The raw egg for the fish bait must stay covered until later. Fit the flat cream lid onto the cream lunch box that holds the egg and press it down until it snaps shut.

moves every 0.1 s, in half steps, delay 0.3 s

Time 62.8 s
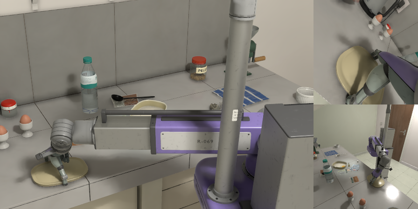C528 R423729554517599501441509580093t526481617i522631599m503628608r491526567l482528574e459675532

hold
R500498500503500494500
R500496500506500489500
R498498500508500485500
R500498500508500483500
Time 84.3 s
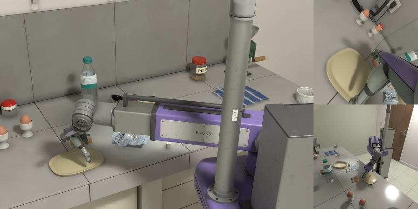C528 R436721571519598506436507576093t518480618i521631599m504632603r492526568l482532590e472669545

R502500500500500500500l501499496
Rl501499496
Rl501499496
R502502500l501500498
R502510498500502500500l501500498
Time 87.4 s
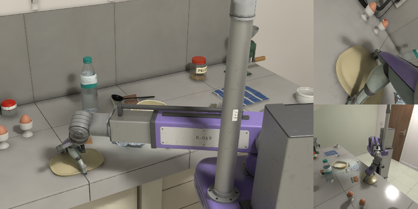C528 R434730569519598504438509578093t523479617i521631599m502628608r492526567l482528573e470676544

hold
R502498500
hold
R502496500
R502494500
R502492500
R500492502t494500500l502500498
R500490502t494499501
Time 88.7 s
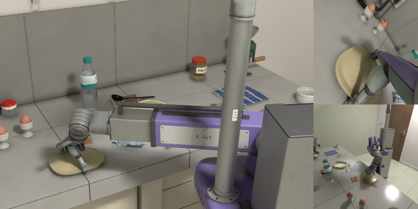C528 R435728569519598504438509578093t521478618i521631599m503626609r492526567l482528570e470674544

R502488500
Rl501500498
Rt501500500
hold
Rl502501498
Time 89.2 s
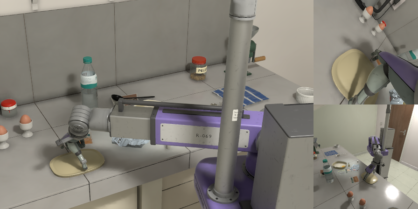C528 R435725569519598504438509578093t520480618i521631599m503624610r492526567l482528570e470672544

hold
Rl502501498
R502500502
Rl502501498
hold
Rl502500498
Rl502500497
hold
R500500502496502497500
R497502504493504495500
R497506504493506495500
R500510502
R502512498
R503508496
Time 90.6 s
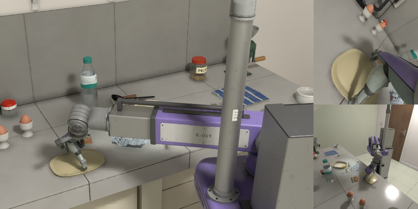C528 R434726569521598501439512578093t520480618i521631599m503624610r492526566l481528566e469672545

R505504493
R510500487
R515498482
R518498474
R520498470
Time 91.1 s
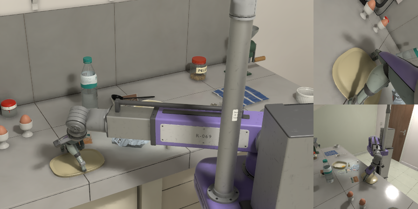C528 R434728568522597499440514579093t520480618i521631599m503624610r492526566l481528566e468673545

R520498468
R520498470
R518498470
R518498474
R513498480
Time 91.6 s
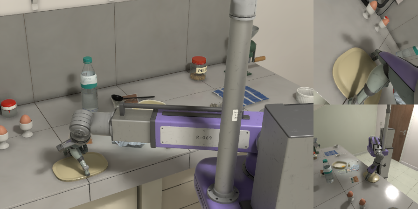C528 R438728562522598500440514579093t520480618i521631599m503624610r492526566l481528566e472673540

R510496489498500500500
R504490499
R502488502
hold
hold
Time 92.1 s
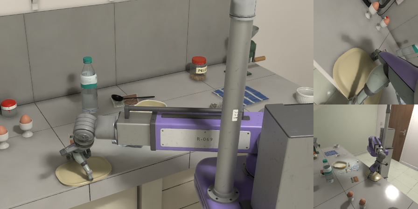C528 R442728556522598499440514579093t520480618i521631599m503624610r492526566l481528566e475673535

hold
R507484493507500505500
R512474484513500508500
R510478485
R505490495504500503500
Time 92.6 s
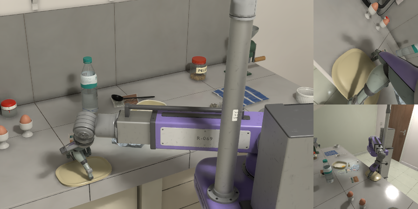C528 R442726557522598499440514579093t520480618i521631599m503624610r492526566l481528566e475672535

hold
hold
Rt498497499i500489510m501497503r498507522l499507517
Rt496493496i500492507m501501500r495543549l492544538
Rt498489492i500498502m501505497r493589540l489585519
Rt497488490i500506494m500509492r496591513l489582497
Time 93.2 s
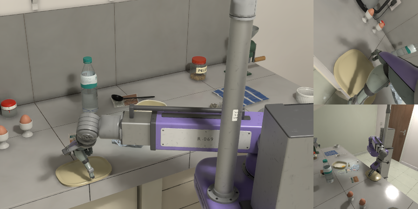C528 R443723555519598505440508580093t520480618i521631599m503624610r492526566l481528566e479670531

Rt498491490i500507493r500566486l493553475
Rt498495494m500504495r502526486l498519481
Rm500502498r501510493
Rr500504496l501503495
Rr500503498
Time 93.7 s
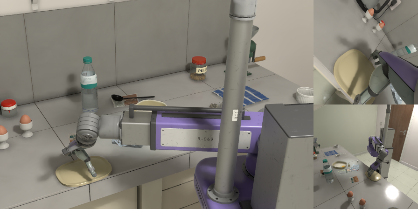C528 R443723555519598505440508580093t516465608i521629601m504630605r486621608l468616587e479670531

Rt503500503r498495506l496494507
Rt505502506r499495506l498492510
Rt503503506r499485509l500495507
Rt499504505r499485509l500496505
Rt498504504r496484508l496495505
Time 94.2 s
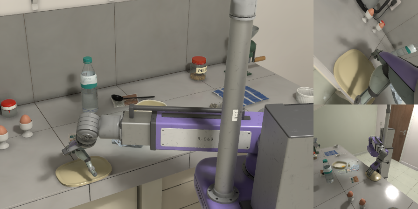C528 R443723555519598505440508580093t516463606i521631599m504632603r487631601l467623579e479670531

Rt499504503r495484506l495487510
Rt500504502r497483505l495487510
Rt500502501r500483504l496486509
Rt500502501r502483503l498486507
Rt499500500r502483501l500486506
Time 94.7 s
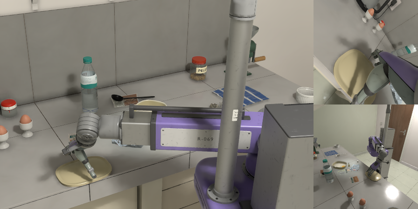C528 R443723555519598505440508580093t518471616i521631599m504632603r482609614l463611591e479670531

Rr502484500l503487505
Rt500501500r502484499l505487504
Rt501503501r502484498l505487503
Rt501504501r502484496l505487502
Rt500504501r502485495l505487501
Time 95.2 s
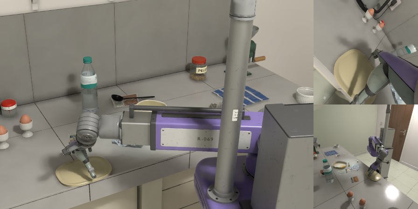C528 R443723555519598505440508580093t517472616i521631599m504632603r484582619l460589604e479670531

Rt500504501r502485494l506487500
Rr502486493l506487499
Rt500502500r502487492l506487498
Rr502487491l505487497
Rr502488491l505488496
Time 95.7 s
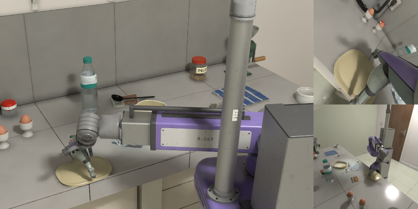C528 R443723555519598505440508580093t518478618i521631599m504632603r487557613l468568607e479670531

Rr502489490l505488495
Rr501490489l505489494
R502504500502498500500r501491488l504489493
R504512501504498503500r501492488l504489492
R504518501504498503500r501493488l504491493
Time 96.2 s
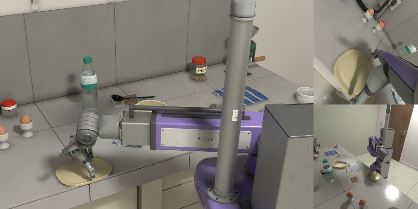C528 R443723555519598505440508580093t518480618i521631599m504632603r490537599l477548602e479670531

R504520501504498503500r501496490l503494494
R502518500r500498492l502497495
Rr500500494
Rr500501494l502499496
Rr500501495l502498496
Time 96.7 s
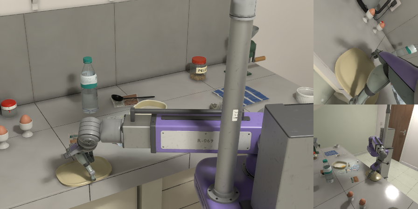C528 R443726555517598507439505579093t518480618i521631599m504632603r492524581l482533592e480674530

Rr500501495l502498496
R502500500r500500498l501499498
R502506500497500506500r500501498
R502512502493500509500r500501498l501500499
R501512504493500509500
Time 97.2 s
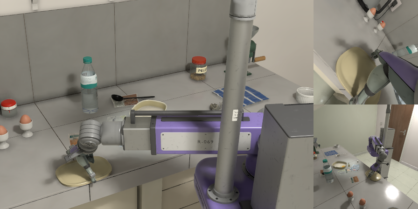C528 R443728555517598508439505579093t518480618i521631599m504632603r492525572l483530586e480675530

R499512504495500507500l501500498
R500508502
R500504502l501500498
R502502502l501500498
Rl501499498
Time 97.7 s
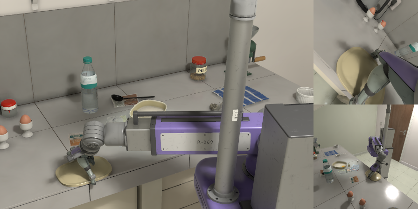C528 R443730555512599504438504579093t518480618i521631599m504632603r492526568l483529584e482677532

Rl501499498
R502498500t501500500l501499498
Rt502500500
Rt501500500m500498502l501500498
hold
Rt499500500m499497503l501500498
Rm498498502l501500498
Rm497498502
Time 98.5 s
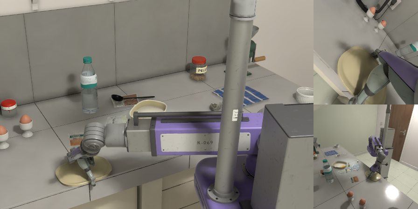C528 R443731555511599504438504579093t519480618i521631598m504631603r492526568l483528580e483678532

Rm499494503l501500498
Rt502500500l501500498
Rl501500498
Rt502501501l501500498
Rt502501501l501500497
Rt502502501
Rt501503501l501500497
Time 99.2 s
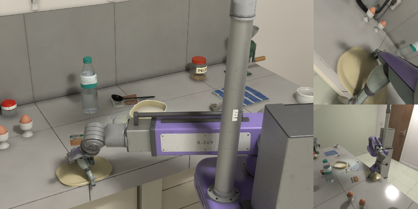C528 R443731555511599504438504579093t520480618i521631599m501629606r492526568l483528578e483678532

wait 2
R502498500
R502496500
hold
R502494500
R502492500
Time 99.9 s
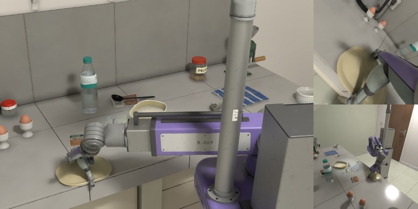C528 R443731555511599504438504579093t523480618i521631599m501628606r492526568l482528574e483678532

R500490502
R500490502
R499490504t495500499l502500497
R499488506t497500499m500498501
R497484510t499499499
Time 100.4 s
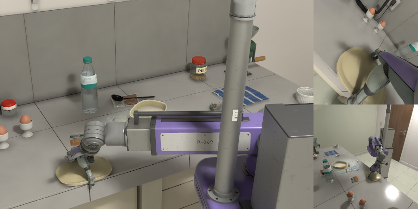C528 R443730555511599504438504579093t523481618i521631599m502627606r492526568l482528574e483676532

R494484513t503498500l501500497
R492484517
Rt501499500m500499500
Rl502500497
R502498502
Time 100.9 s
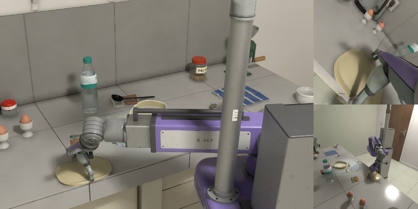C528 R442727557511599504438504579093t521480618i521631599m502624608r492526567l482528573e482674534

hold
Rl502500498
R505496497498498498500l501501495
R509488491493492495500
R509486491491492495500l501501495
R507490495494494497500
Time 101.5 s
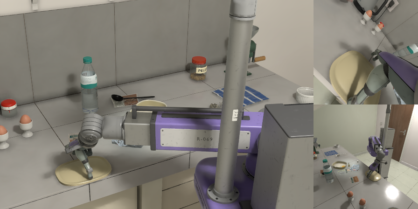C528 R441726558511599504438504579093t522479618i521631599m502623608r492526567l482528570e481673535

hold
Rl502500499
hold
Rt498498500i500493507m502499503r498506520l499507518
Rt495492496i500494506m502503501r495542547l492543539
Rt495486489i500499501m502506497r494587539l488584521
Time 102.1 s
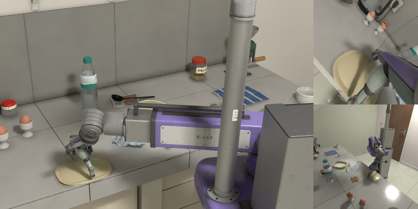C528 R442724557514599500435509575093t522479618i521631599m502623608r492526568l482529564e482671536

Rt495487489i500505495m501508493r496596509l488586493
Rt497492491i500505495r500567486l495552479
Rr501526486l500517485
Rt500499498r501509493l500506492
hold
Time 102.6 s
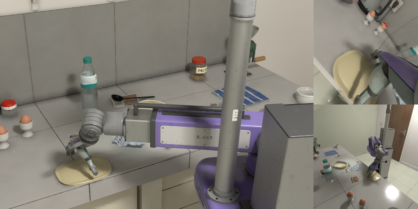C528 R442724557514599500435509575093t516464608i521629600m504630605r486616610l469613589e481671536

hold
Rt502501503i504497504r498495506l495494507
Rt505502506i505502500r498495506l498492510
Rt504503506i504503499r499485509l500495507
Rt499504505i502505496r499485509l500496505
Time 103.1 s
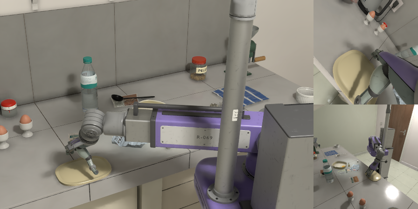C528 R442724557514599500435509575093t515463605i522631599m504632603r487632599l468624577e481671536

Rt498504504i501505496r497484508l496494505
Rt498504503i500504496r496484506l495487510
Rt500503502i500504497r497483505l495487510
Rt500503501i500503497r499483504l496486508
Rt500502501i500503497r501484503l498486507
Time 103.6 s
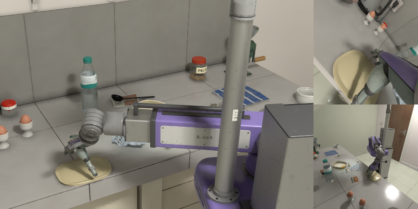C528 R442724557514599500435509575093t517469614i527636596m504632603r484612613l463613590e481671536

Rr502484501l501486506
Rt500499500i500501499r502484500l503487505
Rt500499500r502484499l505487504
Rt500501500r502484498l505487503
Rt500502501r502484497l506487502
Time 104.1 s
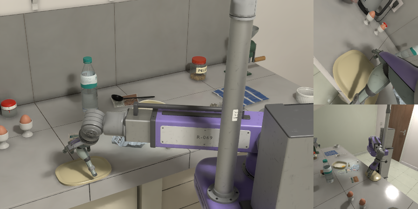C528 R442724557514599500435509575093t517472616i527640592m504632603r483586618l460590603e481671536

Rt500502501r502485496l506487501
Rt500503501r502485494l506487500
Rr502486493l505487499
Rt500502500r502487492l505487498
Rt501504500r502487492l505487497
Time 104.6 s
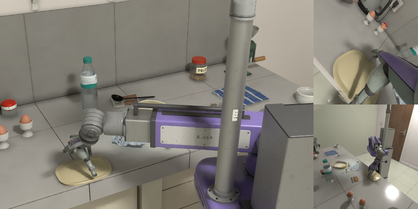C528 R442724557514599500435509575093t517474617i527640592m504632603r486561614l468570607e481671536

R502506502498506498500r502488491l505488496
R500516502495516495500r502489490l505488495
R500522500491518495500t500501500r501490489l505489494
R502520498491510495500r501491489l505489493
R504514499r501492488l504490492
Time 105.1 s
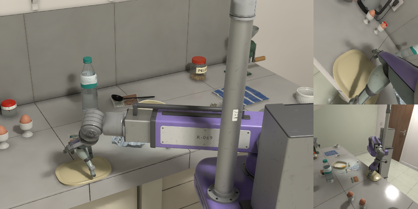C528 R442725557515599499437510577093t518479617i527640592m504632603r489540601l476550603e481671536

R505510495r501493488l504492493
R507504491r501494488l503495494
R508500485r501497490l502496495
R510498485r500499493l502498496
R510498485r500501494l502498496
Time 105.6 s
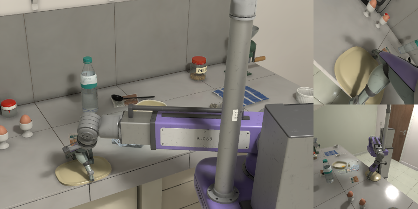C528 R443729556518598493442516580093t518480618i527640592m504632603r491526583l481534592e478673537

R507498493r500501495l502499496
R499496504502496500500r500501495l501499496
R497496510504494503500r500501496l501499496
Rl501499496
Rl501499495
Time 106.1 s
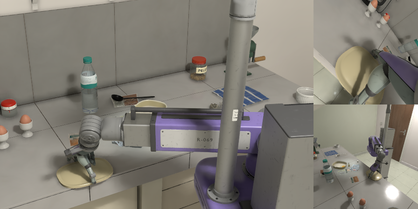C528 R444729553518598493442516580093t518480618i527640592m504632603r492525571l483530586e480674534

Rl501499495
Rl501499495
Rt502500500l501499498
R502502500l501500498
R504504501l502500498
R504504501t499500500
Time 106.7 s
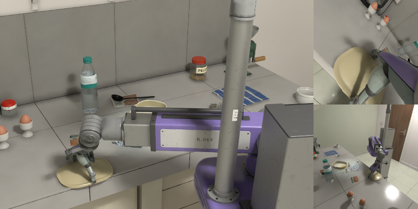C528 R444729554517598495440514579093t518480618i527640592m504632603r492526568l483528578e480674535

Rt501500500l501500498
Rt502499500
R502500500502498502500t501500500l501500498
Rt498500500l501500498
R502500500500500500500
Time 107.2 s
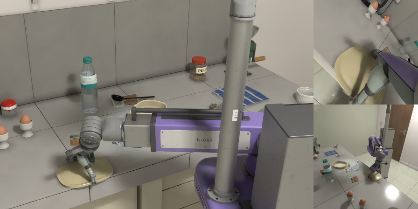C528 R444730554517598495440514579093t520480618i527640592m504632603r492526568l483528577e481674535

Rl501500498
Rt499500500l502500498
R502498500502502502500l502500496
R500502500506504503500l501500496
R500504498507504505500l501500496
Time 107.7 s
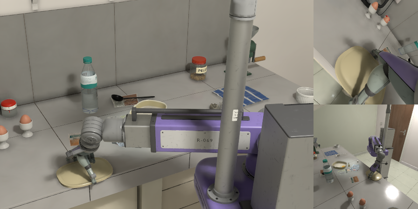C528 R444730554516599496440513579093t519480618i527640592m504632603r492526568l482528575e481675534

R500504498505502505500l501500496
R502502498504500503500l502500496
R502502500l502500496
Rl502500496
Rl501501496
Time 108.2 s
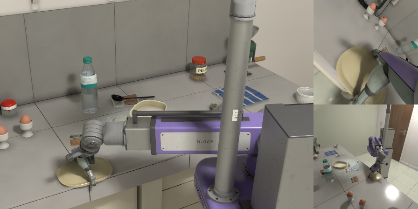C528 R444731554513599499441508580093t518480618i527640592m504632603r492526567l482528571e482676532

hold
Rm500497505l501501496
hold
Rm499495505
Rm499490506
Rt500501500
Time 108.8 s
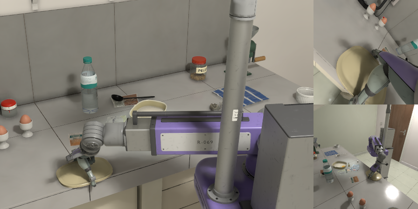C528 R444731554513599500441508580093t518480618i527640592m504632604r492526567l481529566e482677532

Rt504501500
hold
Rt504500501
Rt504500501
Rt502500501
Rt500501500m500493504
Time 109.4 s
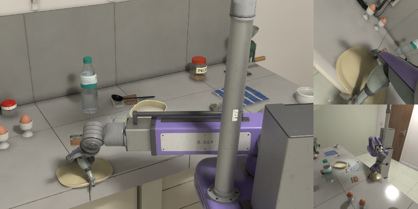C528 R444731554513599501441507580093t522480618i527640592m503629607r492526568l482529564e482677532

Rt499502500
Rt499503500
Rt501504500
Rt502504500
R502500500
R502498500t501501500
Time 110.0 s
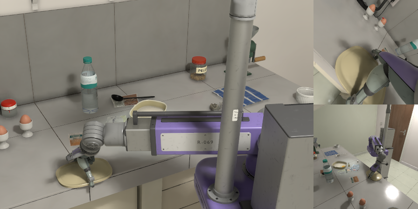C528 R444731554513599501441507580093t525480618i527640592m503629607r492526568l482529564e482677532

R502496500t499499501
R502494502t498497500
R502492502t497497500
R502492502
R502492502
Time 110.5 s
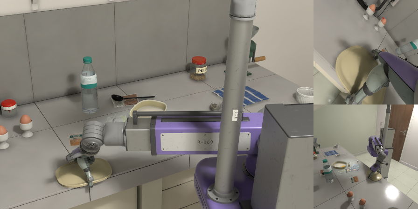C528 R444730554513599501441507580093t528481617i527640592m503629608r492526568l482529564e482676532

R502492502
hold
hold
hold
R499492510502498500500
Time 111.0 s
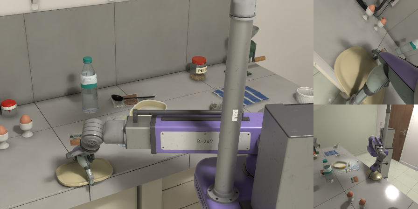C528 R444729554513599500441508580093t526477617i527640592m503626609r492526568l482529564e482675532

R495484522502496500500
R491480539502492500500
R490480555502488500500
R490482573504486499500
R490484585504486499500
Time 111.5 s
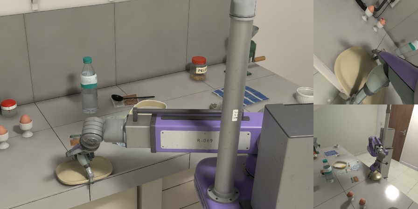C528 R443728556514599501440507580093t526477617i527640592m503626609r492526568l482529564e481674534

R491488592502484500500
R495490594500484502500
R501492595502484500500
R505494594502484500500
R510496592502484500500
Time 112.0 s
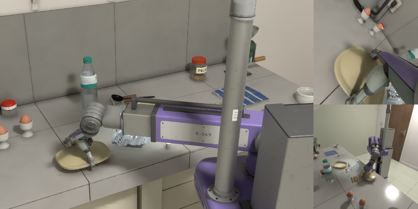C528 R440724574514599504431507572093t526477617i527640592m503626609r492526568l482529564e480671549

R514494593500484502500
R517494593500484502500
R520494590502484500500
R523496580502486500500
R523496566502488500500
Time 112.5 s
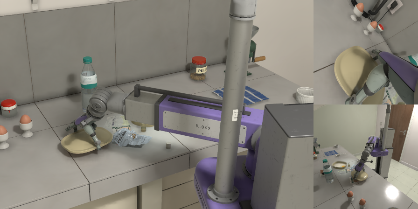C528 R441723597513599506422507562093t526477617i527640592m503626609r492526568l482529564e482670570

R521496549500490500500
R515496534500492500500
R509496519
hold
hold
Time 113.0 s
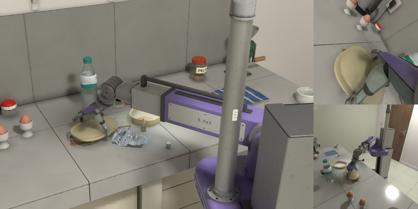C528 R446722615512599508415506552093t526477617i527640592m503626609r492526568l482529564e487670587

hold
R509496509500498500500
R517492521500496500500
R528486534500492500500
R536482543500488500500
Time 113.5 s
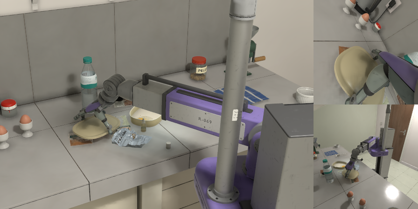C528 R447722618512599508414506551093t526477617i527640592m503626609r492526568l482529564e488670590

R549478555500486500500
R558478562500484500500
R564480563500484500500
R568486562500484500500
R573490558500484500500
